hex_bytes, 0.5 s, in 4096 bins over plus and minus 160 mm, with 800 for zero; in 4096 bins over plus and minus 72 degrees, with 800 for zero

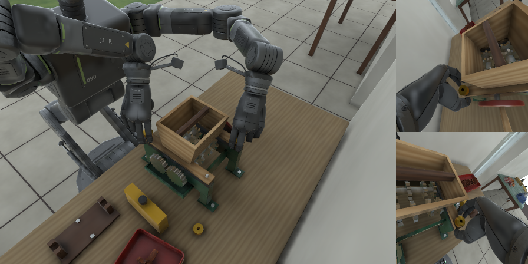R -127 520 449, 0 100 0, 1 0 -100, 38, tips 14 20 124, 24 73 125, 6 72 125, -10 40 61, -21 40 56. L 126 521 429, 1 100 0, 30 -1 96, 38, tips 16 -20 124, 24 -72 125, 6 -72 125, -10 -40 61, -21 -39 55. Base. Camera 1455, 2 76 65, 100 -3 0

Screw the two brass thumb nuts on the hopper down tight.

80780E80D7FD7FF7D09D48008008008008008008008008008017FB8148057F48138008028048038087D09E180080080080080080080080080080480380E7FB804819800800800
